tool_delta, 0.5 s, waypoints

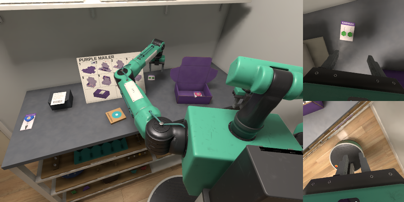R 517 596 636, -1 100 0, 100 1 -9, 30. L 63 627 1048, 1 99 15, 100 0 -5, 80. Base. Camera 747, 3 67 74, 100 -4 0

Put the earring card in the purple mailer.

R499500500 L544507570501504499500 B500500500
